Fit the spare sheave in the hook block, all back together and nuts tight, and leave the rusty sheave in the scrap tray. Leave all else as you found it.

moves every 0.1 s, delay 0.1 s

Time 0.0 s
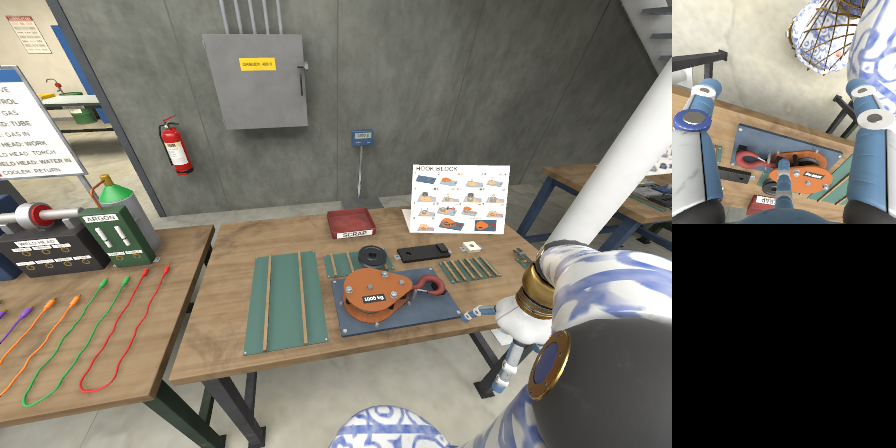C537 R589627317500600499400500500142t500418647i571541647m429541647e539532262

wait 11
R500501500e502495502
Re503490504
Re505485506
Re506483506
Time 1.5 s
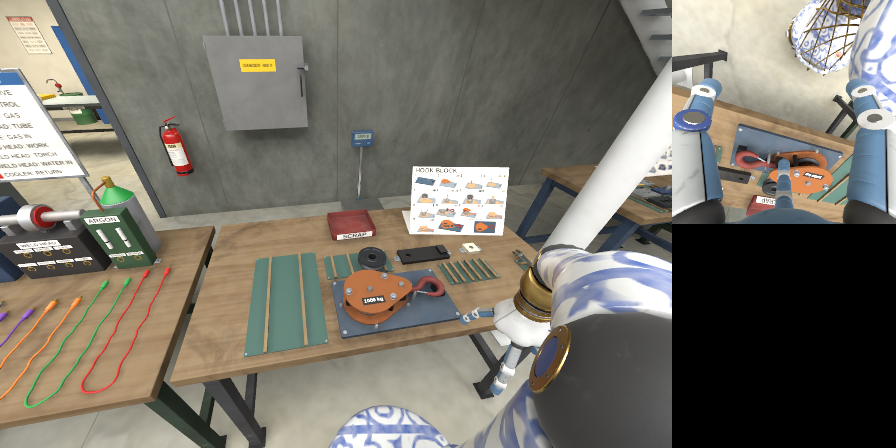C537 R589630317500600499400500500142t500418647i571541647m429541647e540533263

Re506482507
Re506483507
R500499500e506485506
R500499500e504488505
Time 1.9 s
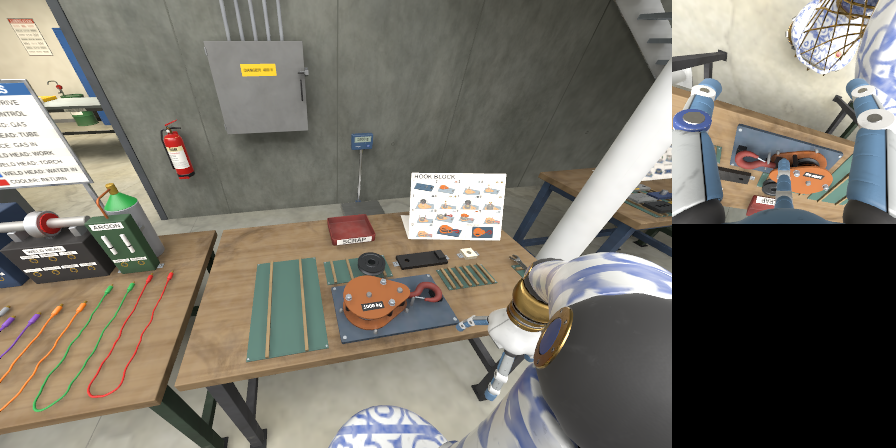C537 R589638317500600499400500500142t500418647i571541647m429541647e542533266

Re503492503
hold
hold
hold
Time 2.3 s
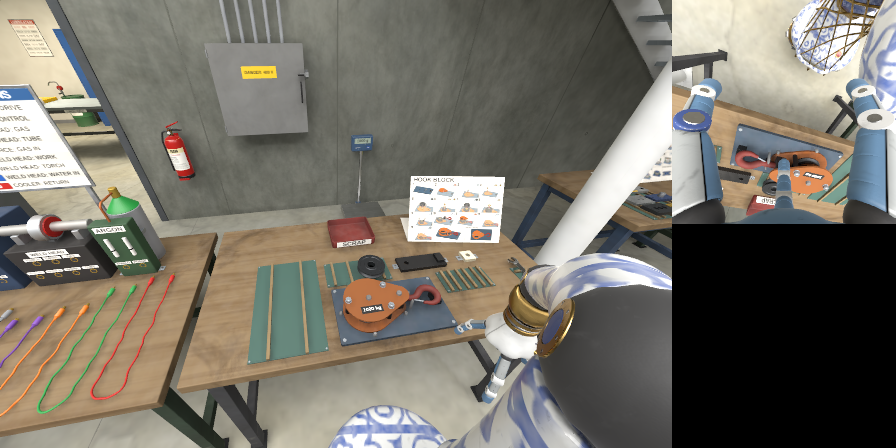C537 R589641317500600499400500500142t500418647i571541647m429541647e544532267

hold
R496499502500506500500t500503500i498499500m502499500
R491500504500513500500t500508500i493496500m507496500
R483500506500523500500t500512500i490494500m510494500
R476501509500533500500t500510500i491495500m509495500
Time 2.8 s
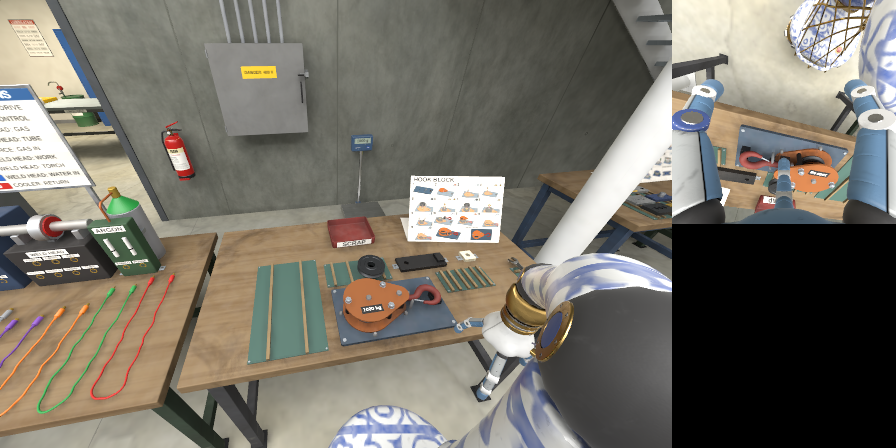C537 R587641318500600499400500509140t500422647i568539647m432539647e543532267

R469501512500543500500t500508500i491495500m509495500
R464501513500550501500t500506500i491495500m509495500
R462501514500553501500t500505500i491495500m509495500
R461501515500554500500t500506500i491495500m509495500
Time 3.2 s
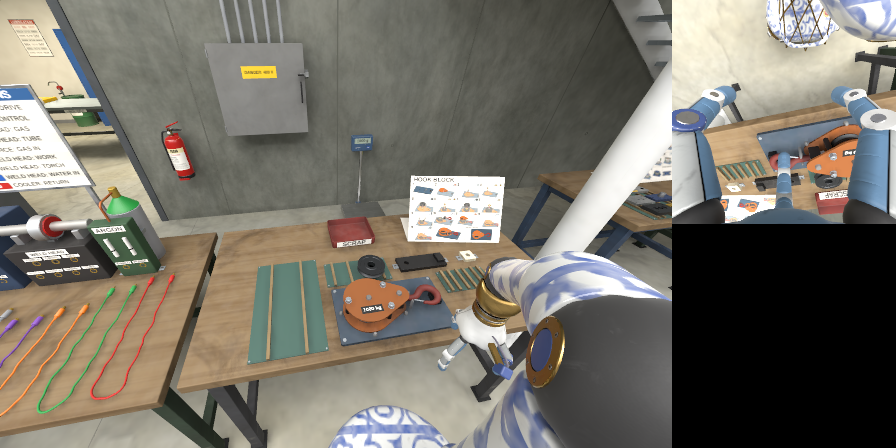C537 R575641323501600499423501564113t500434647i556532647m444532647e540532265

R462501515500554500500t500507500i491495500m509495500
R461502515501555501500t500507500i491494500m509494500
R461502515501554501500t500508499i490494499m510494499
R461501515501555501500t500508499i490494495m510494495
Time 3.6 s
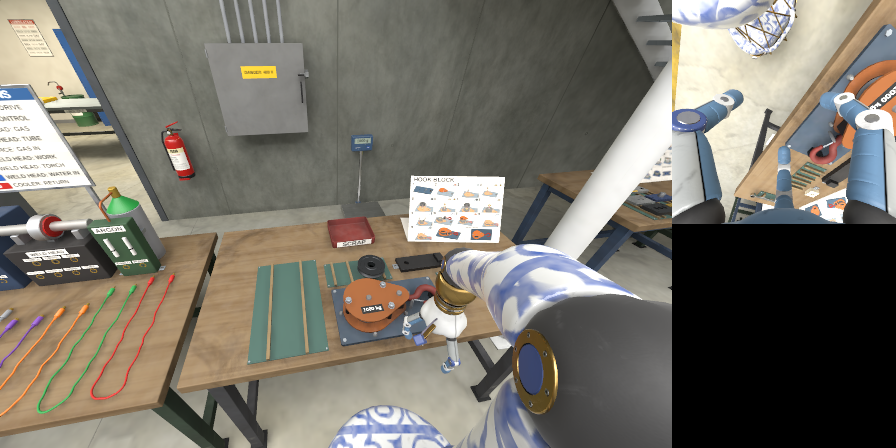C537 R558642329501600499493501600091t500442647i545526647m455526647e539532266

R462501515501555501500t500508500i490494491m510494491
R461501515500555501500t500508500i489494487m511494487
R461502515500554501500t500511495i490494490m510494490
R461501515501554501500t500512491i490495495m510495495
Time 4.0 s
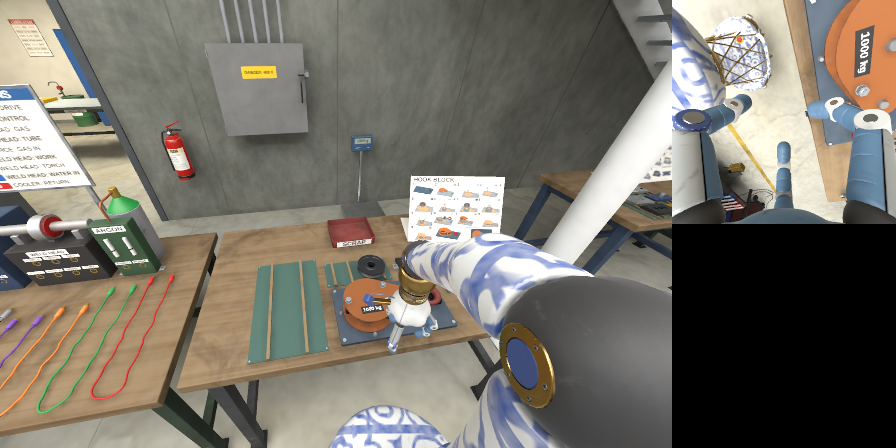C537 R541642336501600499568500573063t500452647i531518638m469518638e539532270

R461501514501554501500t500511488i491495498m509495498
R463501514500553501500t500512491i495497500m505497500
R467501513500547501500t500509495i496498500m504498500
R472501511501539500500t500507498i498499500m502499500
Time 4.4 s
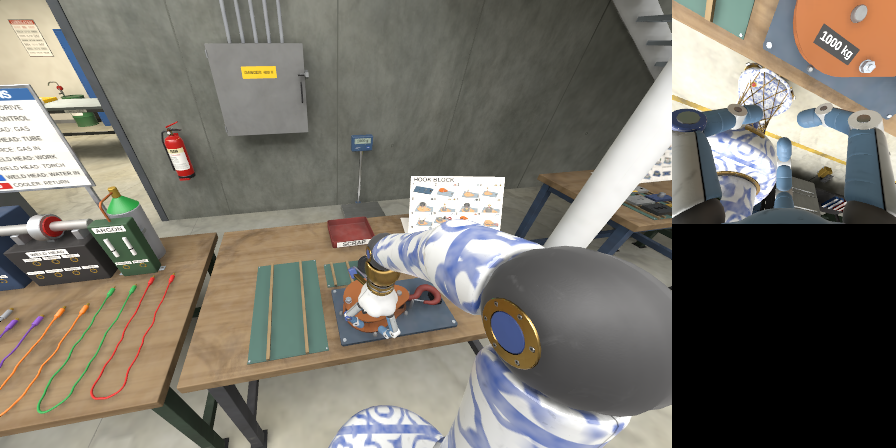C537 R525643342501600499600500503037t500468634i520512633m480512633e539533277

R481500507501527500500t500505500e502502511
R489500504500517501500t500504500
R495500502500509501500t500504500
hold
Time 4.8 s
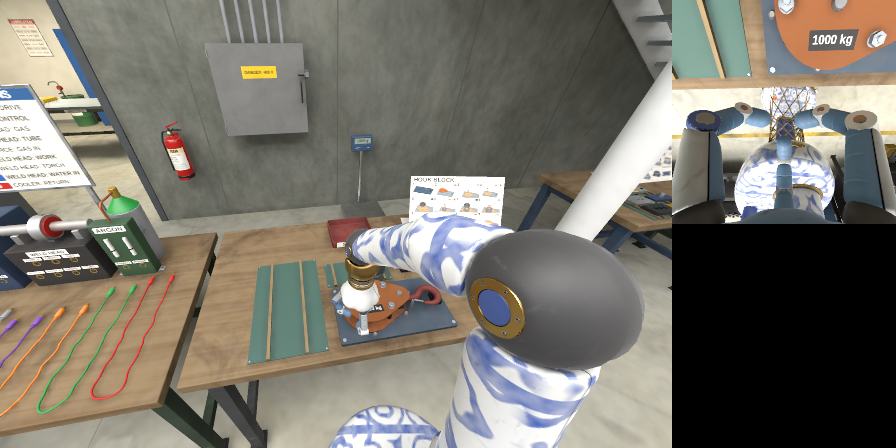C537 R516643345500600499592499461029t500476633i519511633m481511633e540535283

hold
hold
hold
B505498503
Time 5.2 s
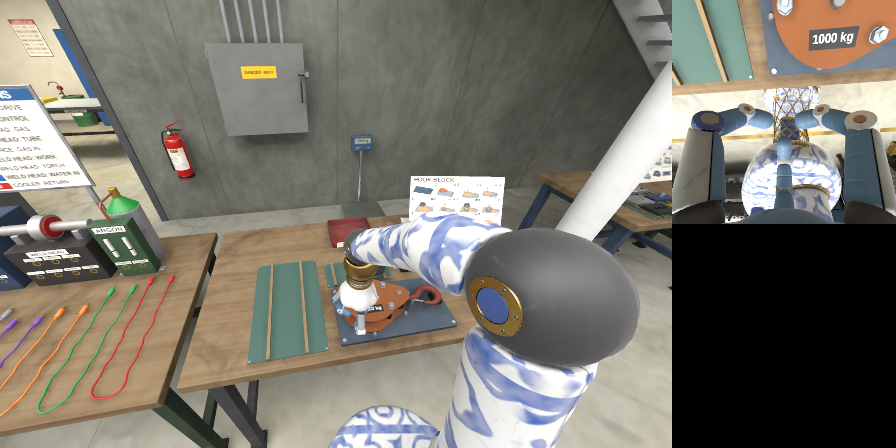C537 R516643345500600499591500459027t500478633i519511633m481511633e540535283

B514495507
B524491512
B532488516
B537486519
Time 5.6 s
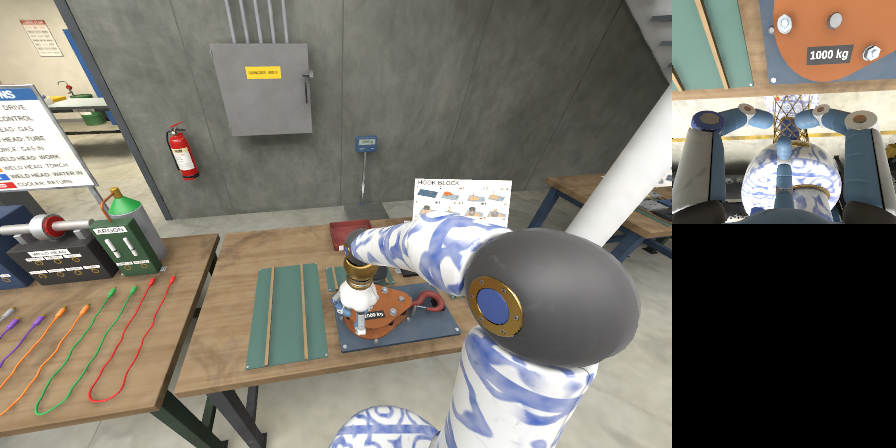C537 R516643346500600499591500459027t500478633i519511633m481511633e539535281

B539486521
B539486521
B536487519
B530489515
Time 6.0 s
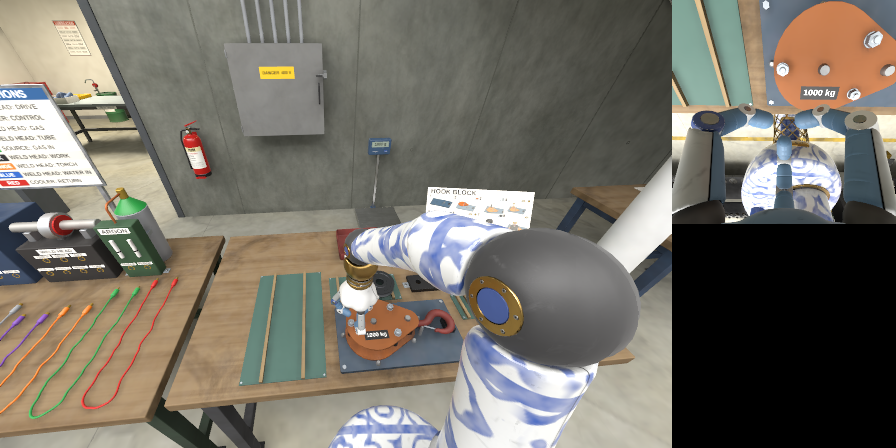C537 R516643345500600499591500459027t500478633i519511633m481511633e539535281

B522492511
B512495506
hold
hold
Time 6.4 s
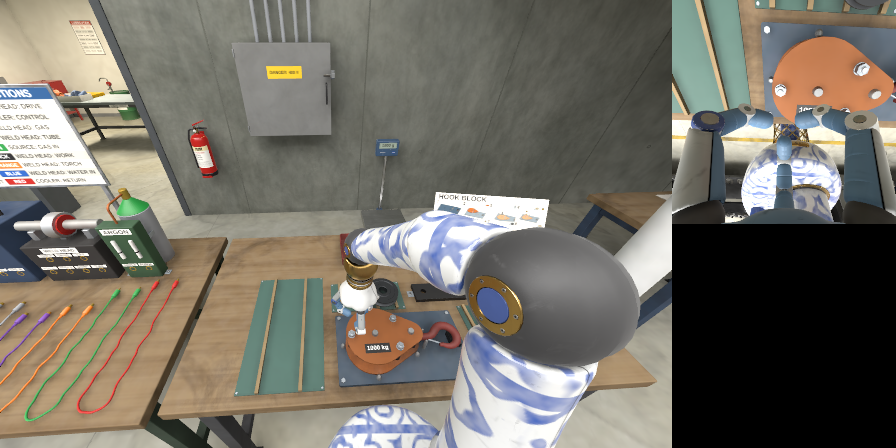C537 R516643345500600499591500459027t500478633i519511633m481511633e539535282

hold
R500500501
hold
hold
R500504500500504500500
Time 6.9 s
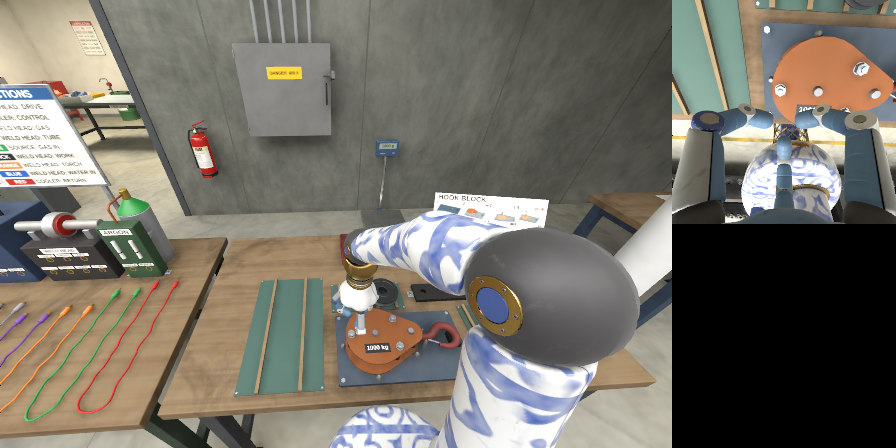C537 R516643346500600499591500459027t500478633i519511633m481511633e540535283

R499509501500510500500
R498517502500518500500
R498523503501525500500
R497525503501527500500
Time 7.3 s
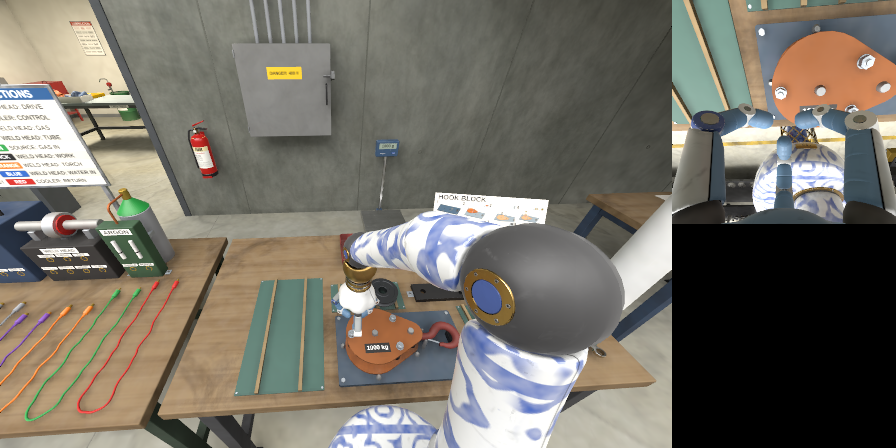C537 R515647346500600499584499446027t500478633i519511633m481511633e540535286

R497524502501526500500
R498519502501520500500
R499511501500512500500
R500505500500506500500
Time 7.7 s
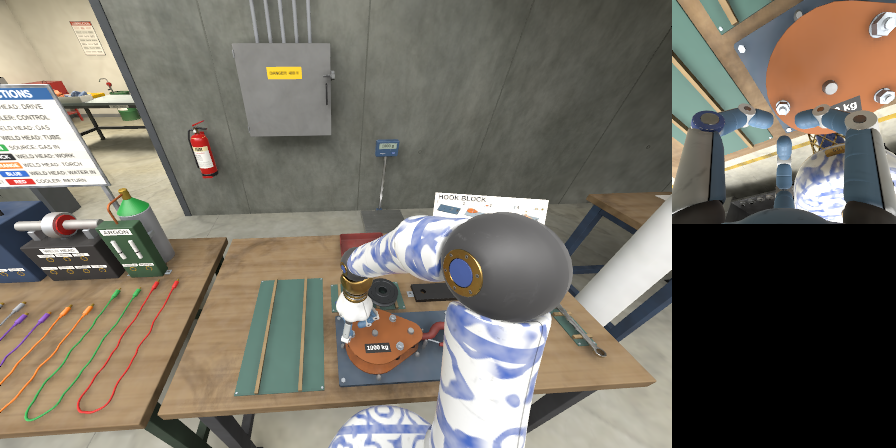C537 R514657347500600500559500419027t500478633i519511633m481511633e539538293

hold
R500500500
hold
R500500500500499500500
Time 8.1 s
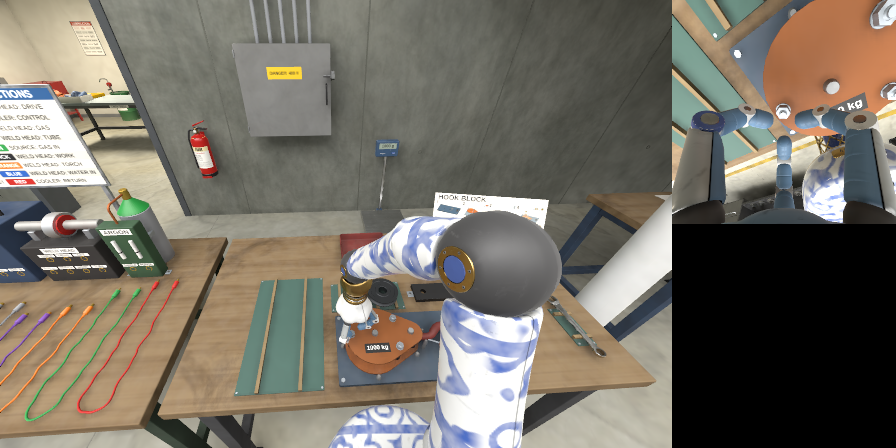C537 R514659347500600500555500416027t500478633i519511633m481511633e538538295

R500501500500493500500
R500502500500484500500
R500504500500471500500
R500506500500459500500
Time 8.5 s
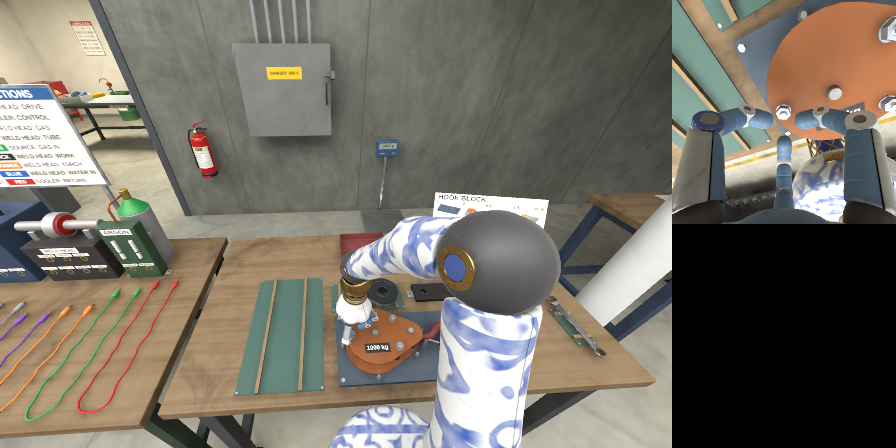C537 R514660347500600500568500427027t500478633i519511633m481511633e539539295

R500508500501452500500
R500508500501451500500
R500509500500460500500
R500509501500474500500
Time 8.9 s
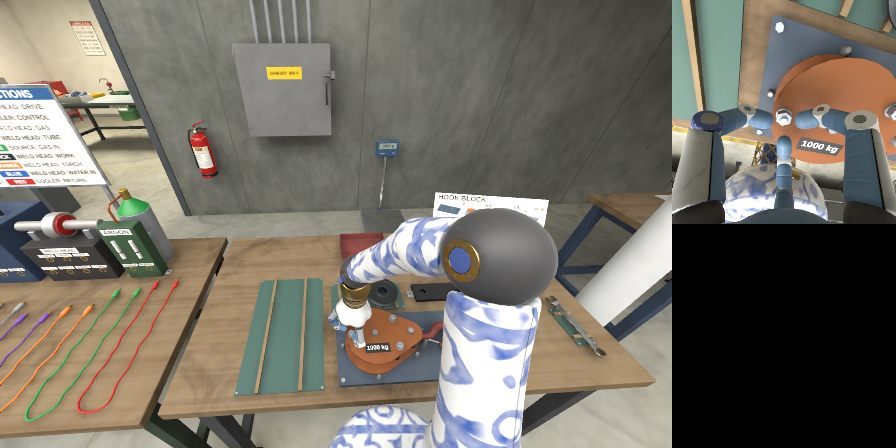C537 R514663347500600500599500486027t500478633i519511633m481511633e541540298

R500510500500487500500
R500509499
R500506500
hold
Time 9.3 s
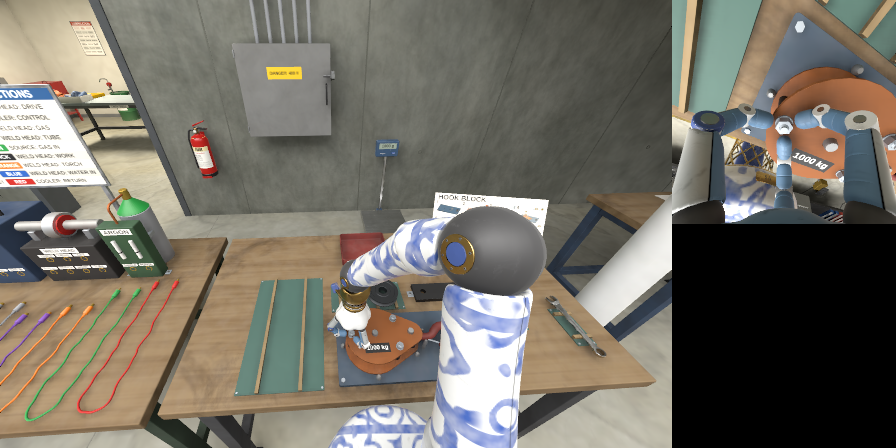C537 R514667347500600500600500504027t500478633i519511633m481511633e542542302

hold
hold
R500500500500499500500t500504500i496497500m504497500
R500500500500498500500
R500499500500497500500t500504500i496497500m504497500
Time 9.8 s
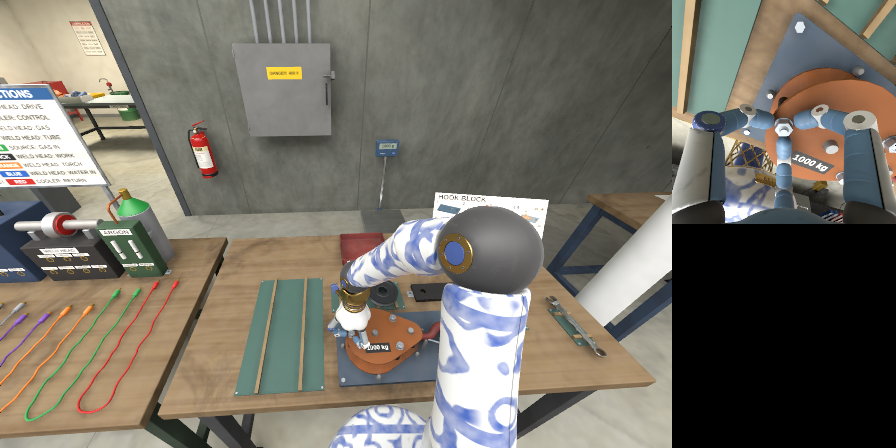C537 R514667347500600500600500505023t500480633i517510633m483510633e542542303

R500500500500495500500t500504500i496498500m504498500
R501500500500491500500t500504500i495498500m504498500
R501500500500487500500t500504500i495498500m504498500
R500500500500479500500t500502498i497498498m503498498
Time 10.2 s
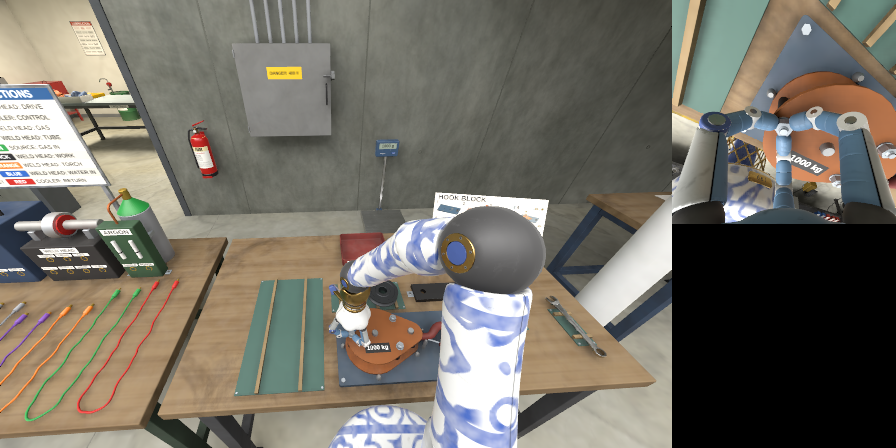C537 R514667347500600500599500515014t500484633i513508633m487507633e543542303

R500500500500469500500t500507494i491494492m510495492
R501500500500457500500t500511491i486490487m516493487
R501500499500447500500t500512491i485488485m518493485e516505505
R501500499500442500500i486487486m519494486
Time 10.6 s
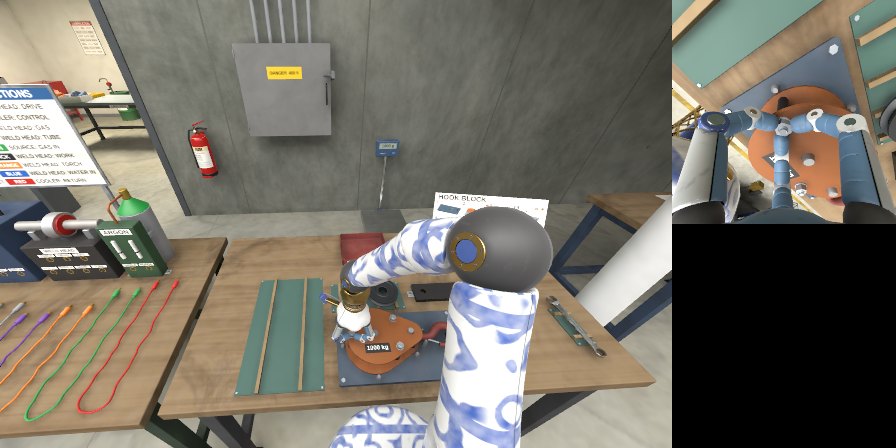C537 R514667347500600500578500563014t500484633i512509633m486505633e546543303

R501500500500441500500e520507507
R500500499500441500500i485487486
R501499500500441500500
R501499500500441500500e522510508
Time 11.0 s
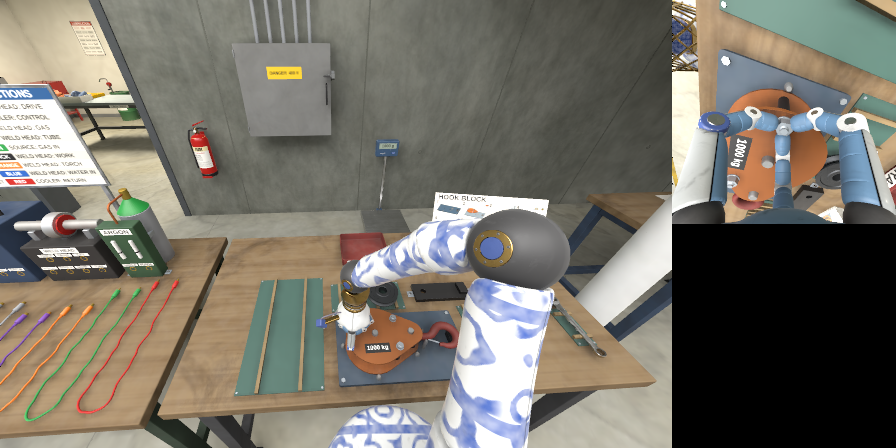C537 R514667347500600500501500600014t500484633i513509633m487506633e553546306

R501500500500441500500
R501500499500440499500e523514509
R500499499500441499500
R501499499500441500500
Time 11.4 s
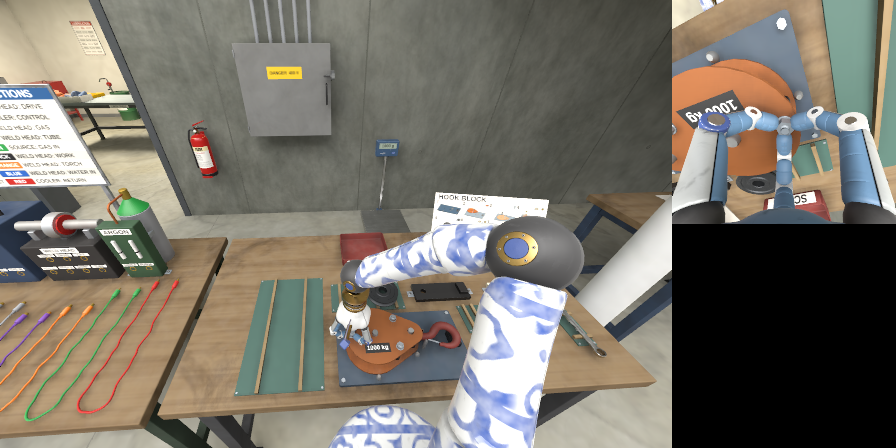C537 R514667347500600500424500564014t500485633i513509633m488507633e563551310

R501499499500442500500e522517509
R501499499500441500500i484487485m516492487
R502499499500442500500
R502499499500441499500e519519508
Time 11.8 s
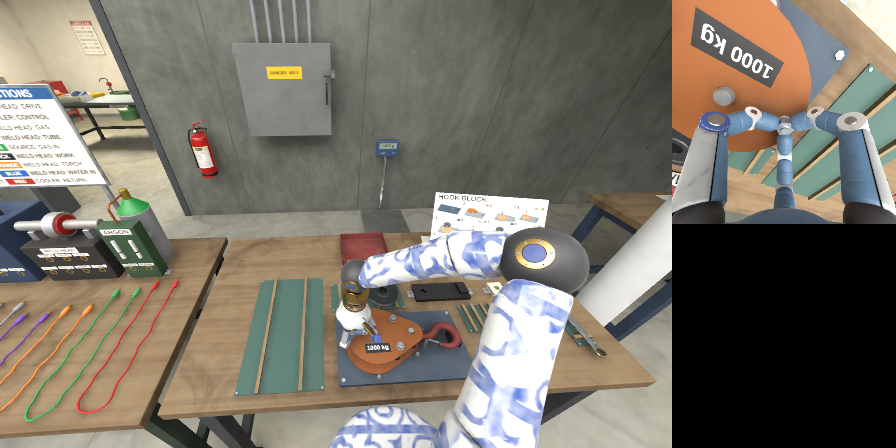C537 R514667347500600500402500483014t500485632i513508633m488508633e572558314

R502499499500441499500
R502500499500441500500
R502500499500442500500e516520507
R503499499500441499500
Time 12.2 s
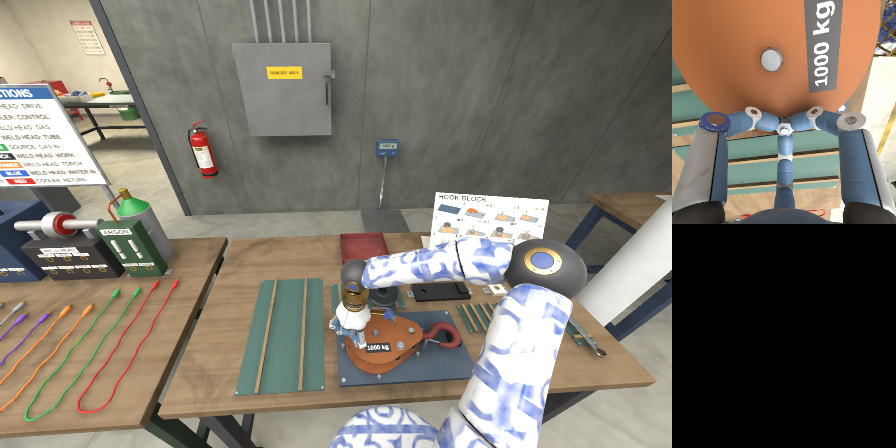C537 R514667347500600500450500413014t500485632i513508633m488508633e580566317

R503499499500445499500e513519506
R503500499500466500500
R503500500500488500500
hold
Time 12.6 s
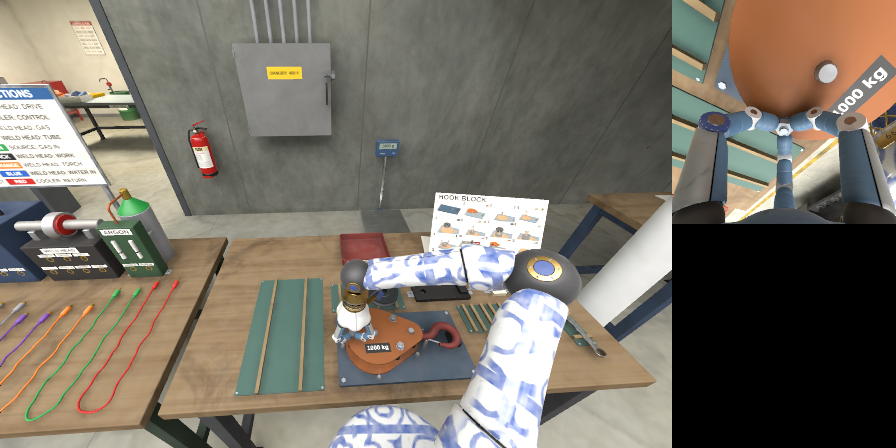C537 R514667347500600500512500401014t500485633i513508633m488508633e584574320

hold
Rt500511492i484487484m516490486
R501500500500500500500
hold
hold
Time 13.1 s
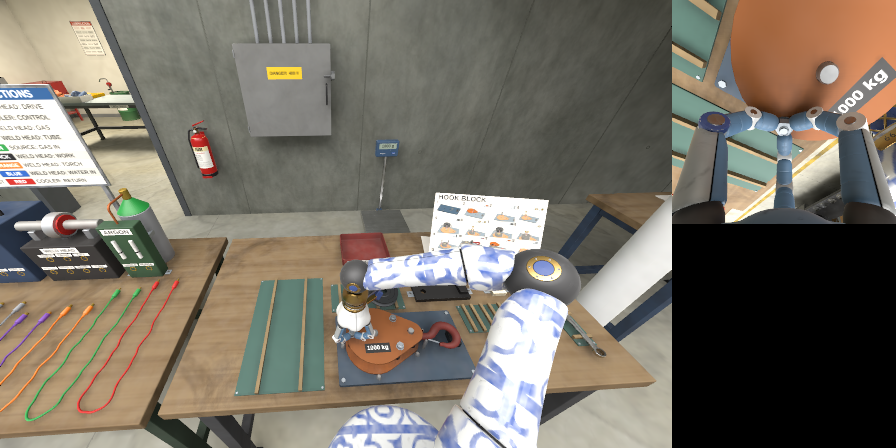C537 R513667347500600501513501401014t500484633i513508633m488508633e584574320

hold
R500500500500500500500
hold
hold
hold
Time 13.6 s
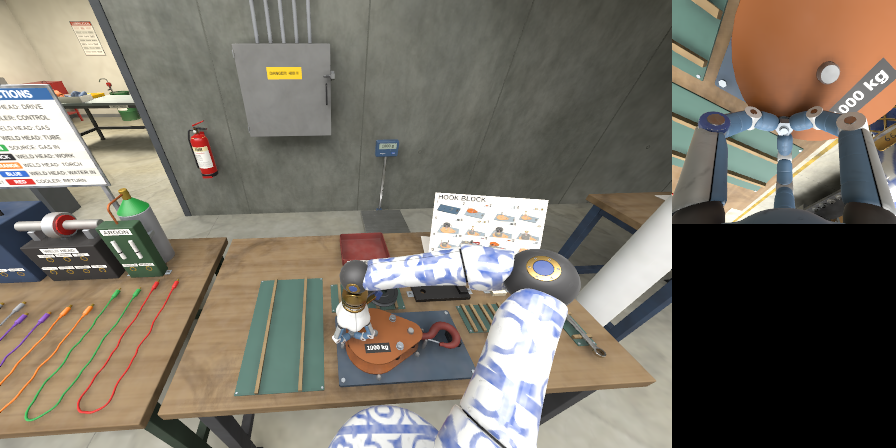C537 R513667347500600501513501401014t500484633i513508633m488508633e584574320

R500500500500500500500
hold
hold
hold
R502500500499503500500t500509494i486489487m512491489
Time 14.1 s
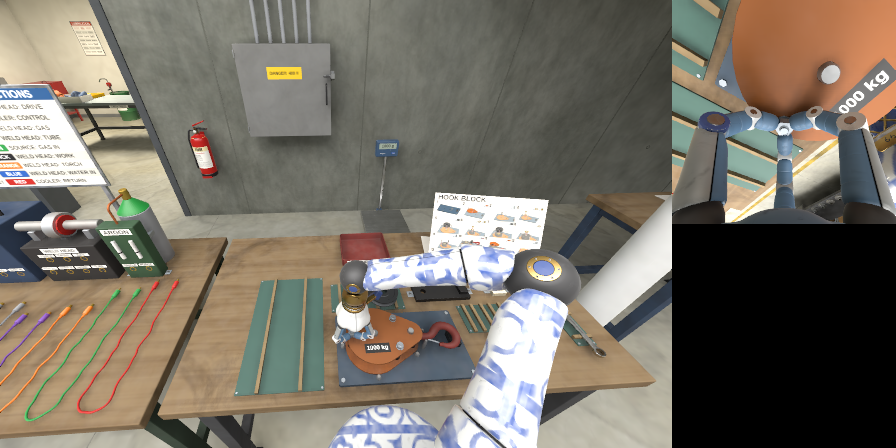C537 R513667347500600501514501401014t500484633i513508633m488508633e584574320

R503499500499507500500t500504498i494495496m505496497
R503499501499515500500t500499500i501500500m500501500
R502500501499524500500i502501500m499501500
R501500500500539500500t500497500i503502500m499501499e492488496
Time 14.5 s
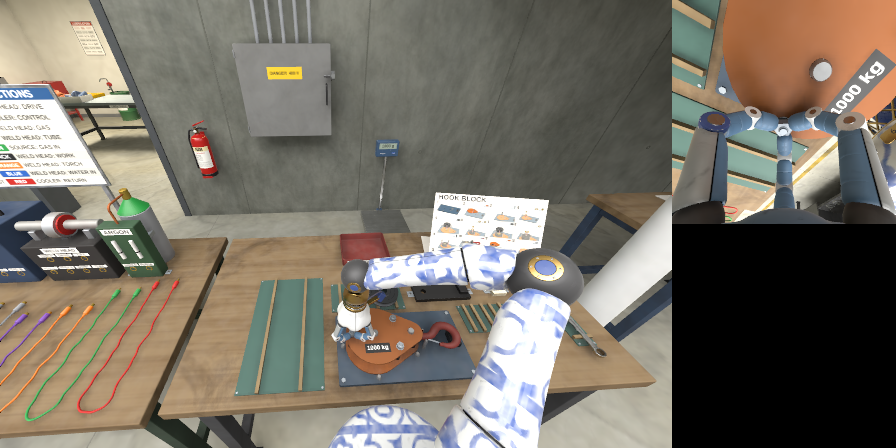C537 R514667347500600500499500400015t500484633i513507633m486509634e584573320

R500500500500553500500t500497500i503502500m499500499
R500500500500559500500t500496500i504502500m497500499
R500500500499560500500i503502500e484480493
R500500500499561501500m498500499
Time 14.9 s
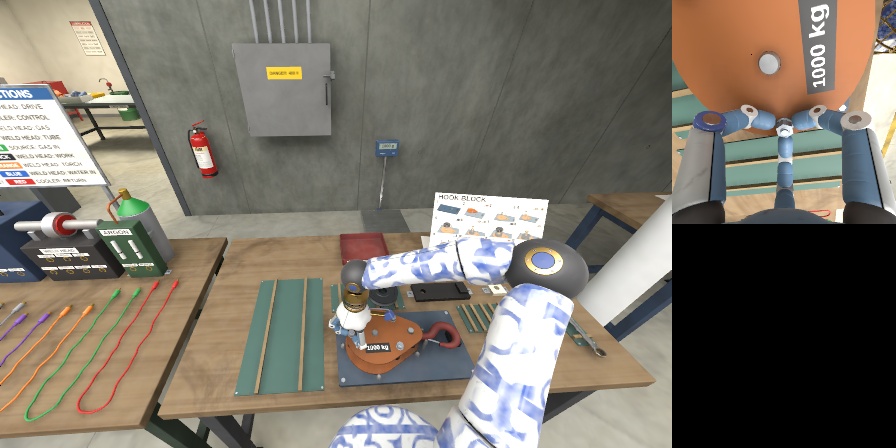C537 R514667347500600501430501429023t500480633i517509633m484511633e579566317

R499500500500561501500e482480492
R499500499500560500500m499500500
R500500499500560500500e480482492
R500499500500560500500
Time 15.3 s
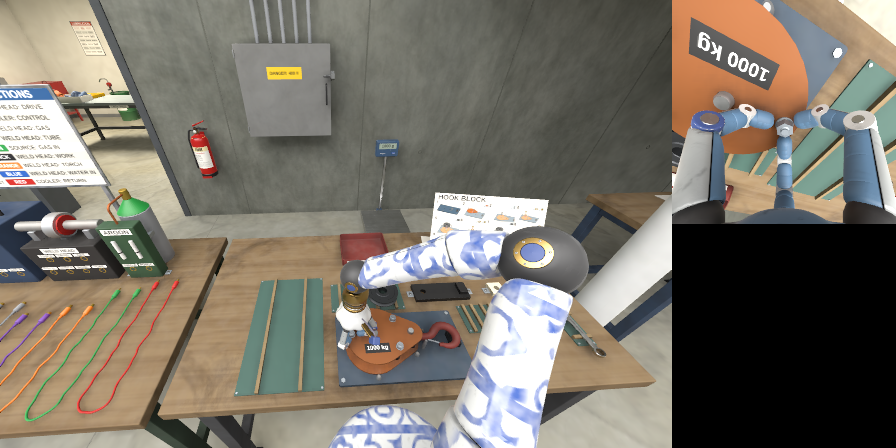C537 R514667347500600500401500511025t500479633i518510633m482511633e571558314

R500499500500560501500
R500500500500560501500
R500500500500560500500e480488492
R500499500500560500500
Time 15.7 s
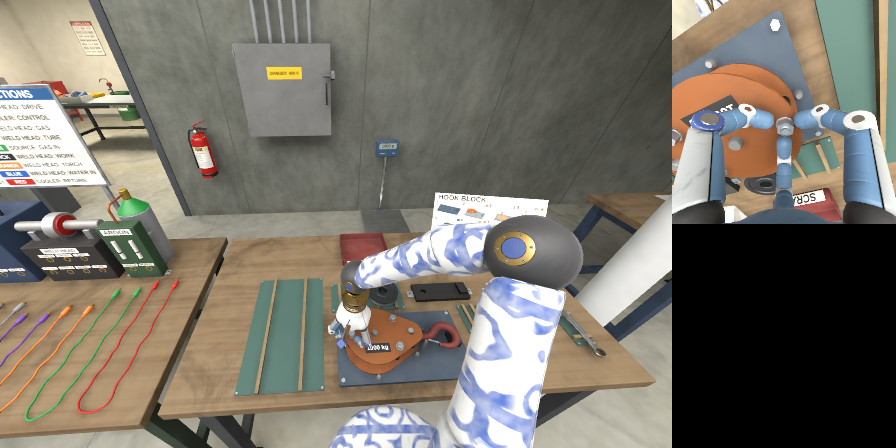C537 R514667347500600500447500585026t500479633i518510633m482511633e562550309

R500500500500559501500
R500500500500560501500
R500499500500560501500e482492493
R500499500500559500500
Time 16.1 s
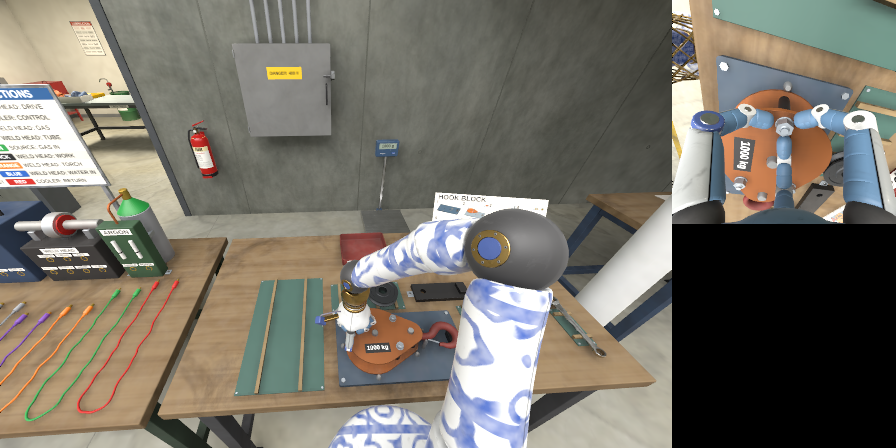C537 R514667347500600500533500594026t500479633i518510633m482511633e553545306

R500500500500559500500
R499500500500560501500
R500499500500560501500e487496495
R500500500500560500500
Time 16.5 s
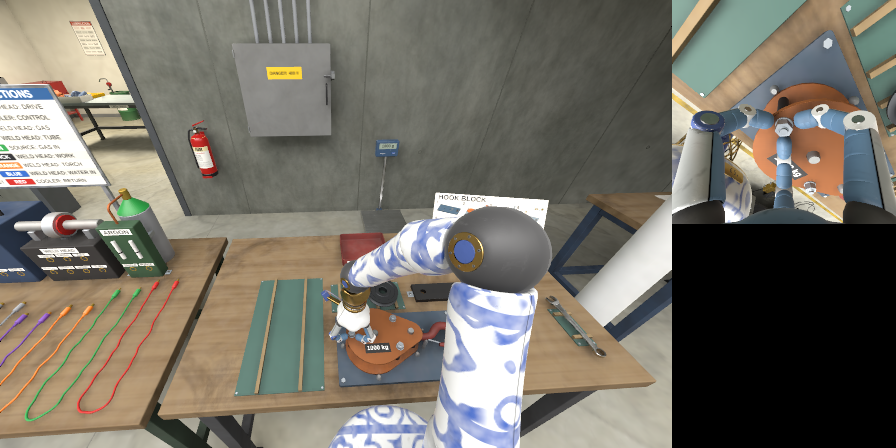C537 R514667347500600500594500534026t500479633i518510633m482511633e545543303

R500500500500560500500
R500499500500559500500
R500499500500556500500
R500500500500534500500
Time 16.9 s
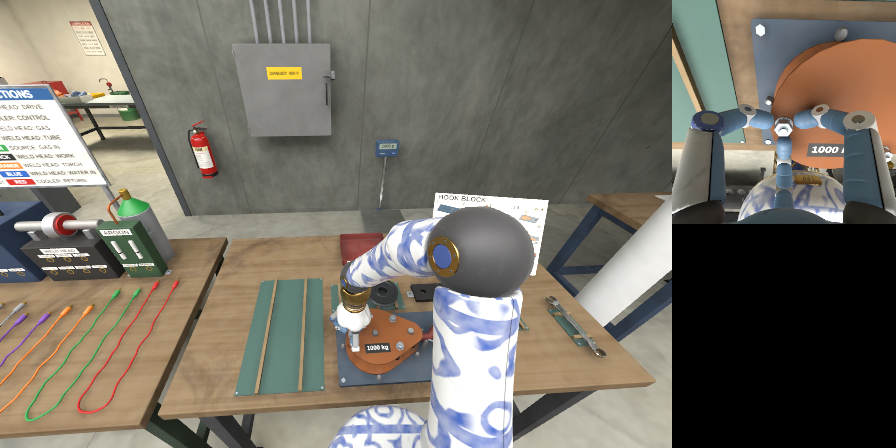C537 R514667347500600500586500448026t500479633i518510633m482511633e539542301

R500500500500513500500
hold
hold
R500500500500498500500t500503500i497498499m502498500
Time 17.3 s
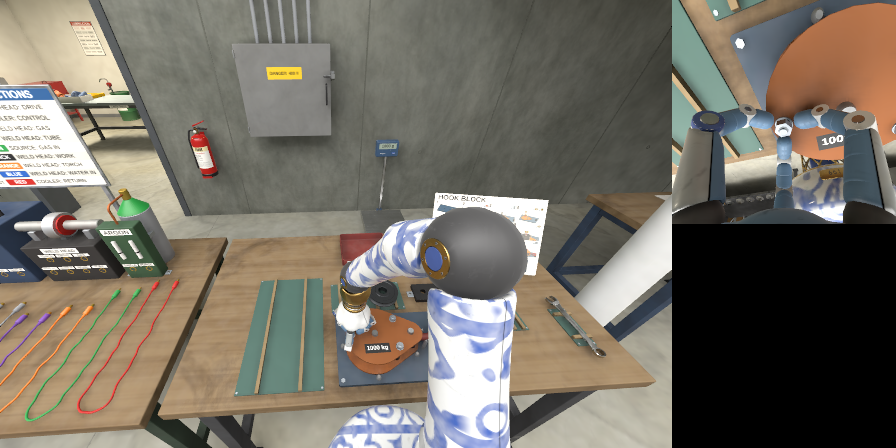C537 R514667347500600500573500431026t500479633i518510633m482511633e536541300

R500500500500497500500t500505500i495497499m504497500
R500500500500496500500t500505500m504497500
R500500500500493500500t500504500i496498500m504498500
R500500500500486500500t500504500i496498500m505498500
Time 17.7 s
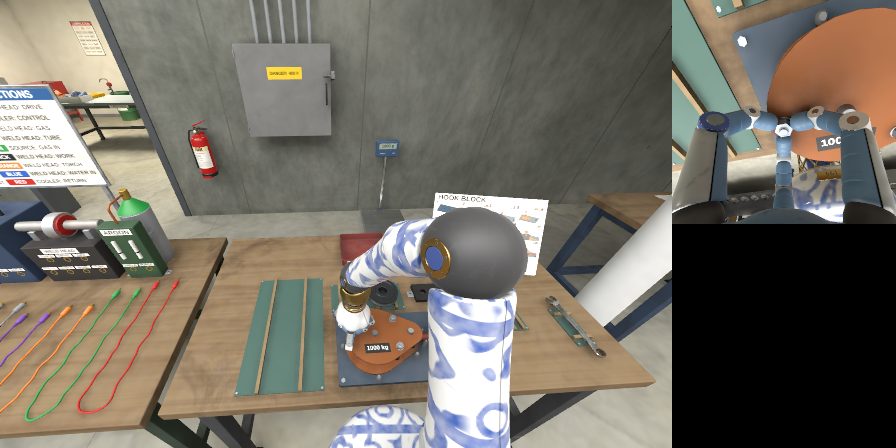C537 R514667347500600500576500435017t500484633i514508632m486508633e537541301

R500499500500478500500t500500499i499500499m501500499
R500500500500462500500t500502498i497498497m504498497
R500500500500448500500t500504496i493495494m508496494
R500499500500441500500t500505496i492494494m509495493e515503504
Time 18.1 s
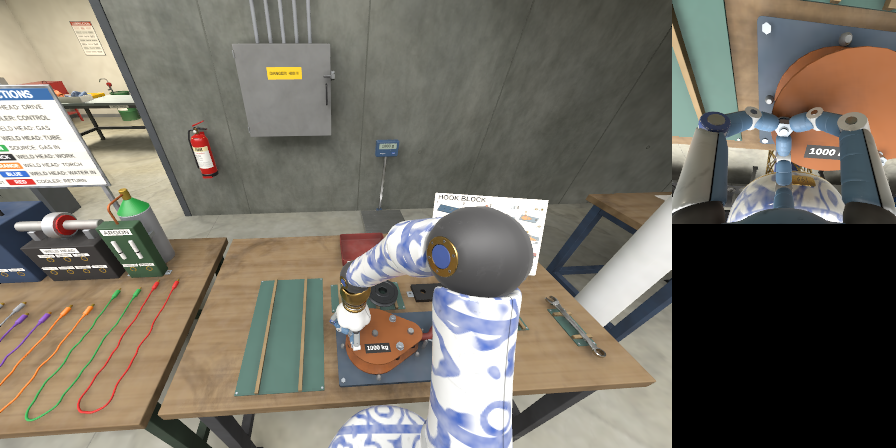C537 R514667347500600500597500474014t500485632i512508632m487507632e538542301

R500499500500441500500t500505497m508496494
R500499500500441500500i493495495
R500499500501440500500e517504505
R501499500501441500500
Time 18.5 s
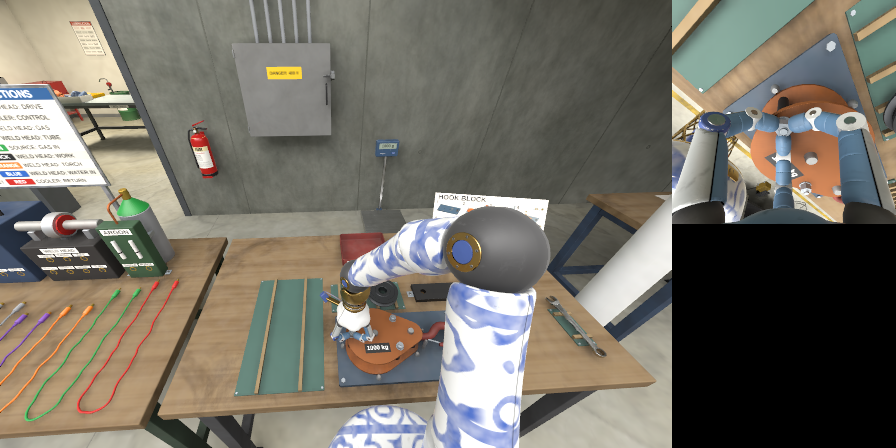C537 R514667347500600500581500559012t500485632i512507631m488507632e544543303

R501499500500441499500
R500499500500441499500e520508507
R501499500500441500500
R501499500500440500500
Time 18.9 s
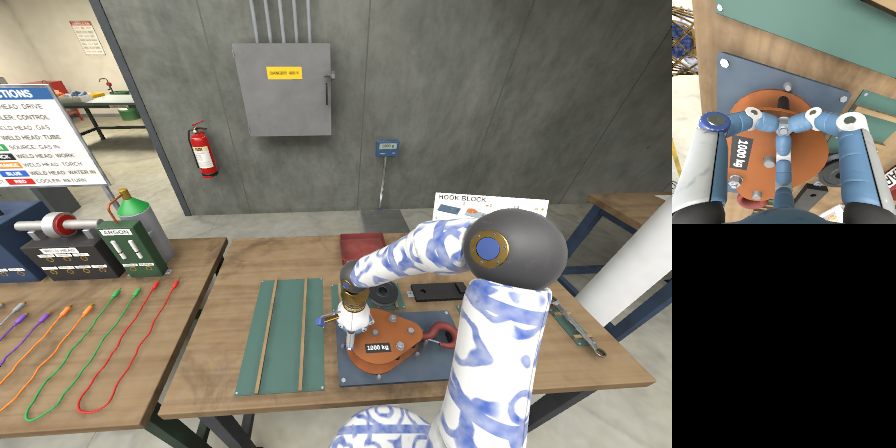C537 R514667347500600500506500600012t500485632i512507632m488506632e552545306

R501499499500440499500
R501499499500440499500e523513509
R501499500499440500500
R501499500499440500500
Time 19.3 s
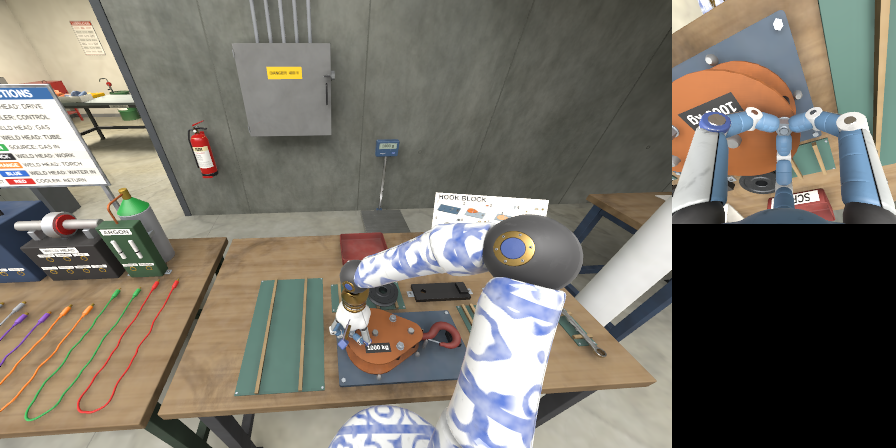C537 R514667347500600500426500567012t500486632i512507632m488507632e561550309

R501499500500440500500
R501499500500441500500e522517509
R502499500500441500500
R502499500500440500500e521520509
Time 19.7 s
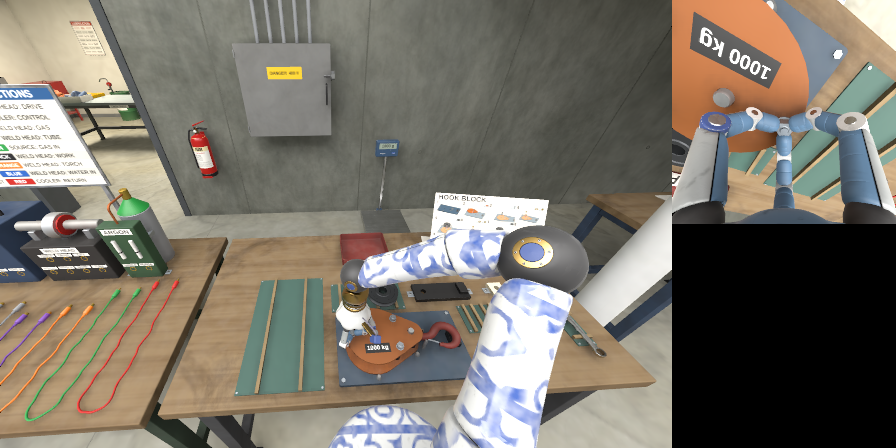C537 R514667347500600500401500485012t500486632i512508632m488507632e571557313

R502499500501441499500i493494494m507495495
R501499500501440500500t500503498i493493494e518521507
R501499500500440500500
R502499500500440499500
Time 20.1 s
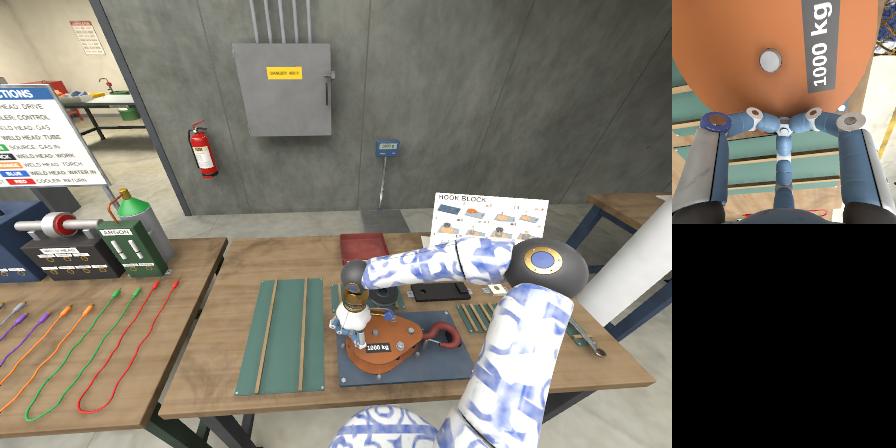C537 R514667347500600500450500414012t500486632i512508632m487507632e579565317

R502499500500444499500m508496494e513520507
R502499500500465500500m509496494
hold
hold
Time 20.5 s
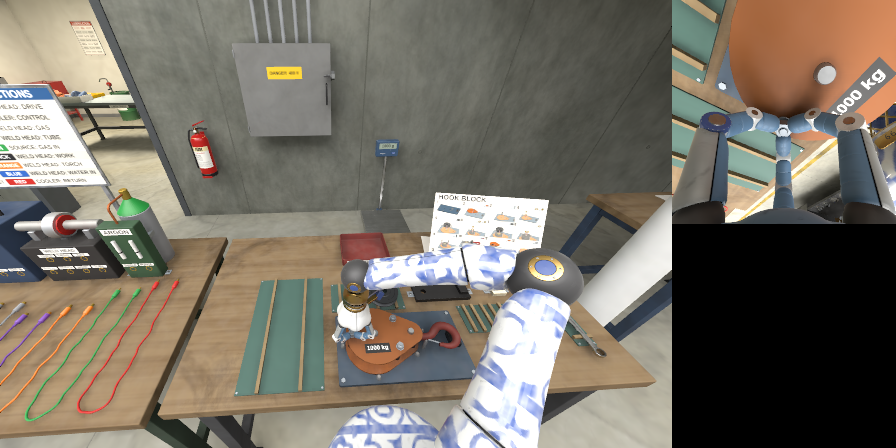C537 R514667347500600501512501401012t500486632i511507631m486507632e584573319

hold
R500500500500500500500
hold
hold
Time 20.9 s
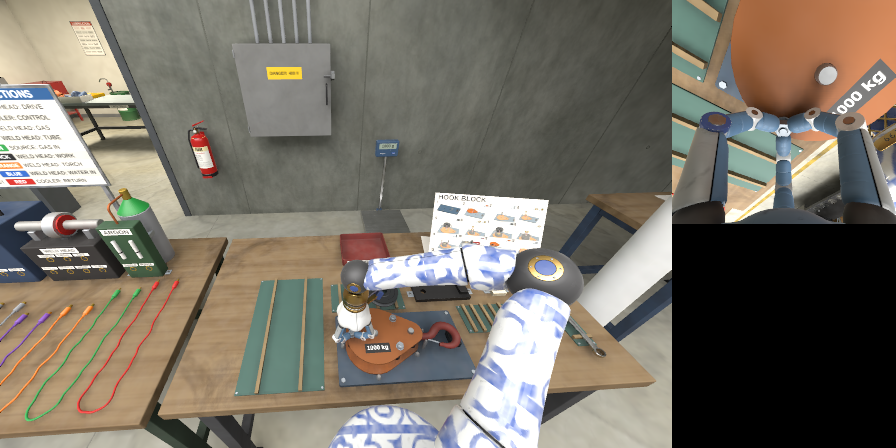C537 R514667347500600501513501401012t500486632i511507631m487507632e584573320

hold
R501499500499503500500t500502499i496497497m506497497
R502499500499506500500t500501500i499499500m501499500
R502499500499513500500t500499500i501500500m499500500
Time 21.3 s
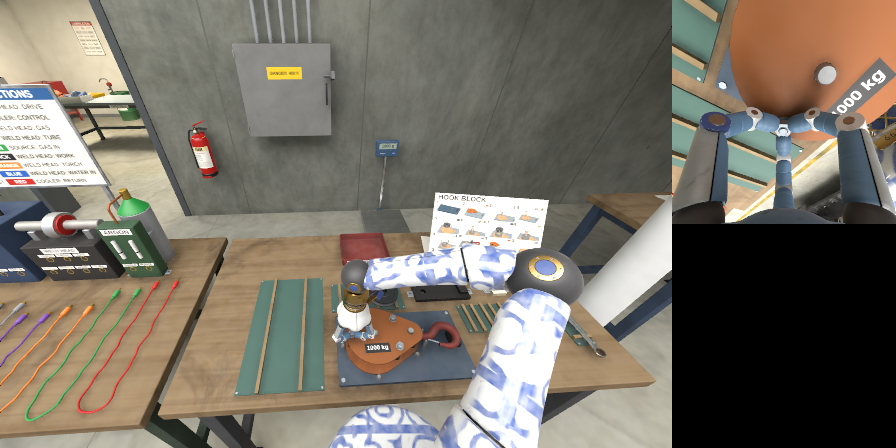C537 R514667347500600501511501401013t500485632i511507632m486507633e584573320

R501500500499523500500t500498500i501501500m499501500
R500500500500539500500t500498500i502501500m499500499e491488496
R500500500500553500500t500497500i503502500m499500499
R500500500500560500500t500497500i503502500m498500499
